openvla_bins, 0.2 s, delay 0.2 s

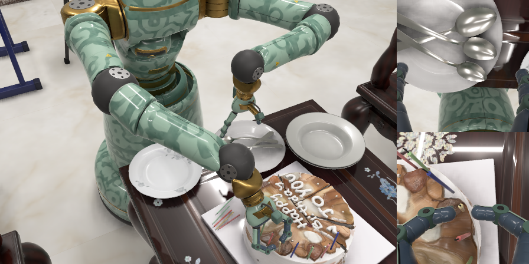R 141 199 668, 48 86 20, -80 51 -32, 11, tips 0 -11 85, 0 11 85. L 100 -10 902, 0 71 70, -89 31 -32, 83, tips 0 50 96, 0 -49 97. Camera 728, 0 -72 -70

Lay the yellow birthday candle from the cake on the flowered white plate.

128 128 128 128 128 128 0 128 130 128 128 126 128 128 128 128 128 128 128 255 128 128 128 128 128 128
